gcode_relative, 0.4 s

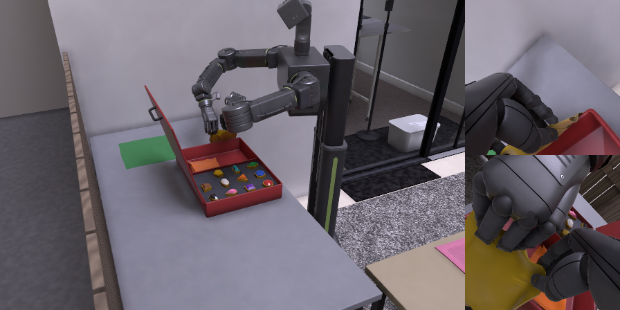R 430 -8 127, -1 2 -100, -34 94 2, 0, tips 14 36 102, 17 47 105, 4 46 105, -11 43 102, -23 44 92. L 351 -30 128, 0 -1 -100, -34 94 -1, 0, tips 12 -25 104, 20 -36 103, 4 -38 106, -11 -39 103, -23 -39 92. Base. Camera 422 1612 951, -4 -86 -51, -100 6 -2

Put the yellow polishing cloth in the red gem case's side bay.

T1 G91 G1 X-11.6 Y33.9 Z-19.5
T2 G91 G1 X-11.5 Y33.7 Z-19.4
